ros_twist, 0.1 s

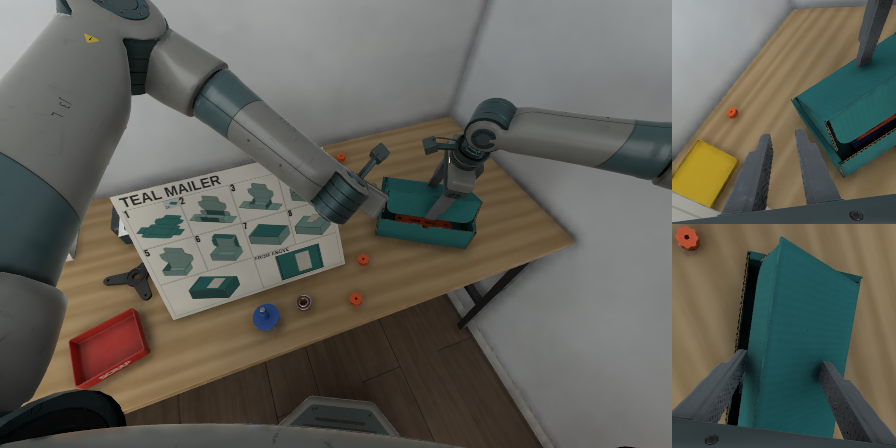R 651 -191 918, 20 12 -97, 98 -9 19, 84. L 633 -18 974, 74 -18 -64, -42 -87 -25, 27. Base. Head 5 53. Camera 129 6 1487, 60 5 -80, 9 -100 0

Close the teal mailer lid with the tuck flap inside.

right_twist: {linear: {x: -0.024, y: 0.003, z: -0.026}, angular: {x: -0.01, y: 0.04, z: -0.01}}
right_gripper: {position: 0.076}
left_twist: {linear: {x: 0.080, y: 0.044, z: 0.049}, angular: {x: 0.60, y: 0.61, z: -0.31}}
left_gripper: {position: 0.030}
cmd_vel: {linear: {x: 0.000, y: 0.000}, angular: {z: 0.00}}
head: {pan: 0.00, tilt: 0.00}
